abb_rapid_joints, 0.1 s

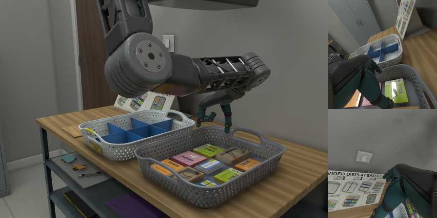R joints 122 12 -129 77 -59 104 -7, 543 -148 463, 9 2 -100, -54 -84 -7, 96, tips 15 -12 123, 21 106 124, 4 106 125, -13 107 122. L joints -27 12 -91 101 -67 -96 110, -11 -70 100, 9 -11 -99, -95 -32 -5, 52, tips 15 -2 124, 15 -96 126, 6 -43 74, -10 -40 66. Torso joints 590. Base. Camera -530 591 367, 73 -64 -25, -66 -75 0
T_ROB_R: MoveAbsJ [121.9,11.8,-128.6,77.4,-58.8,103.6,-7.4], vmax, fine, tool0;
T_ROB_R: g_MoveTo 96.0;
T_ROB_R: Set_thumb [14.9,-12.0,123.1];
T_ROB_R: Set_index [21.1,105.6,124.2];
T_ROB_R: Set_middle [3.9,106.3,125.3];
T_ROB_R: Set_ring [-12.6,106.7,121.6];
T_ROB_L: MoveAbsJ [-27.1,11.7,-91.3,100.7,-67.5,-96.5,110.3], vmax, fine, tool0;
T_ROB_L: g_MoveTo 52.4;
T_ROB_L: Set_thumb [15.3,-2.3,124.5];
T_ROB_L: Set_index [15.3,-95.9,126.4];
T_ROB_L: Set_middle [5.9,-43.5,74.2];
T_ROB_L: Set_ring [-10.0,-40.3,65.9];
Set_torso [590.0];
Set_base [0.0,0.0,0.0];

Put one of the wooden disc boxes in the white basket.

T_ROB_L: MoveAbsJ [-28.0,10.9,-93.8,98.7,-66.9,-95.6,103.7], vmax, fine, tool0;
T_ROB_L: g_MoveTo 49.1;
T_ROB_L: Set_thumb [15.3,-3.9,124.5];
T_ROB_L: Set_index [15.3,-91.2,125.4];
T_ROB_L: Set_middle [5.9,-43.4,73.6];
T_ROB_L: Set_ring [-10.0,-40.3,65.8];
Set_base [-0.2,0.0,0.0];
